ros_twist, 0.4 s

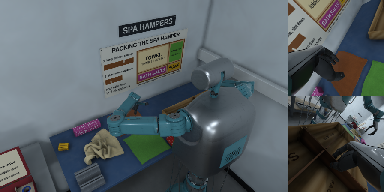R 372 -409 54, -1 6 -100, -13 99 6, 0, tips 17 37 125, 27 53 125, 2 51 125. L 514 192 181, 0 0 -100, -89 46 0, 40, tips 15 -19 124, 21 -74 125, 4 -74 125. Base. Camera -496 795 1200, 66 -44 -60, -54 -84 2

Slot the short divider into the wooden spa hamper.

right_twist: {linear: {x: 0.000, y: 0.000, z: 0.000}, angular: {x: 0.00, y: 0.00, z: 0.00}}
right_gripper: {position: 0.012}
right_thumb: {thumb_x: -0.003, thumb_y: -0.016, thumb_z: -0.002}
right_index: {index_x: -0.001, index_y: 0.023, index_z: -0.001}
right_middle: {middle_x: 0.001, middle_y: 0.027, middle_z: -0.001}
left_twist: {linear: {x: 0.000, y: 0.000, z: 0.000}, angular: {x: 0.00, y: 0.00, z: 0.00}}
left_gripper: {position: 0.040}
left_thumb: {thumb_x: 0.000, thumb_y: 0.000, thumb_z: 0.000}
left_index: {index_x: 0.000, index_y: 0.000, index_z: 0.000}
left_middle: {middle_x: 0.000, middle_y: 0.000, middle_z: 0.000}
cmd_vel: {linear: {x: 0.000, y: 0.000}, angular: {z: 0.000}}
